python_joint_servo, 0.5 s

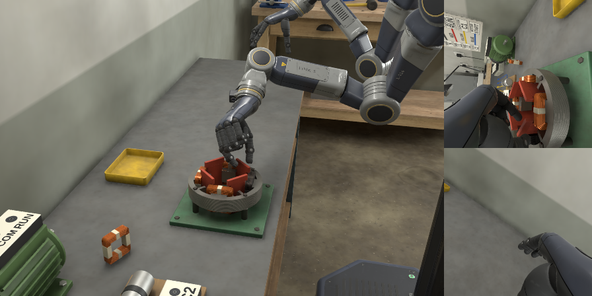R joints 44 24 -13 106 39 -92 -20, 487 -315 1001, 13 19 -97, 98 14 16, 96, tips 15 -12 123, 21 106 124, 4 106 125, -13 107 122, -28 104 102. L joints -48 32 53 81 -77 -86 25, 465 292 904, -39 46 -80, -70 -71 -7, 12, tips 15 -28 124, 15 -66 125, 6 -43 74, -10 -40 66, -21 -39 59. Torso joints 638. Base. Camera 307 1178 1394, 20 -87 -46, -97 -23 1
right.servo_j([0.761, 0.422, -0.228, 1.854, 0.676, -1.609, -0.356])
right.gripper.move(0.096)
right.move_thumb(0.015, -0.012, 0.123)
right.move_index(0.021, 0.106, 0.124)
right.move_middle(0.004, 0.106, 0.125)
right.move_ring(-0.013, 0.107, 0.122)
right.move_little(-0.028, 0.104, 0.102)
left.servo_j([-0.843, 0.555, 0.926, 1.421, -1.347, -1.504, 0.441])
left.gripper.move(0.012)
left.move_thumb(0.015, -0.028, 0.124)
left.move_index(0.015, -0.066, 0.125)
left.move_middle(0.006, -0.043, 0.074)
left.move_ring(-0.010, -0.040, 0.066)
left.move_little(-0.021, -0.039, 0.059)
torso.move(0.638)
base.move(0.000, 0.000, 0.000)

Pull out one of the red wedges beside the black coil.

left.servo_j([-0.846, 0.542, 0.927, 1.405, -1.338, -1.494, 0.472])
left.gripper.move(0.000)
left.move_thumb(0.015, -0.036, 0.125)
left.move_index(0.016, -0.056, 0.126)
left.move_ring(-0.011, -0.040, 0.066)
left.move_little(-0.021, -0.040, 0.059)
